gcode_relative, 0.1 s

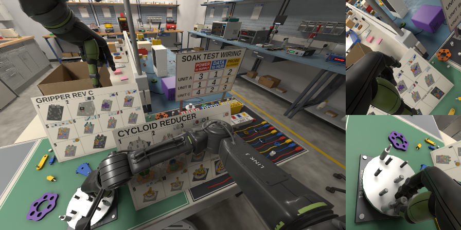R 226 238 931, -1 0 -100, 18 98 0, 6, tips 15 34 125, 24 56 125, 6 56 125, -10 43 56, -22 42 51. L 448 205 1264, 0 0 -100, -100 0 0, 72, tips 15 12 123, 15 -105 124, 6 -43 74, -10 -40 66, -22 -39 60. Base. Head 0 41. Camera 107 3 1402, 75 0 -66, 0 -100 0

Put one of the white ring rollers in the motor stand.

T1 G91 G1 X0.0 Y0.0 Z0.0 A0.0 B0.0 C0.0 S3.8
T1 M100 (thumb) 0.0 -6.0 1.0
T1 M100 (index) 1.1 4.0 1.0
T1 M100 (middle) 0.0 3.0 1.0
T2 G91 G1 X0.0 Y0.0 Z0.0 A0.0 B0.0 C0.0 S51.7
T2 M100 (thumb) 0.0 -0.1 -1.0
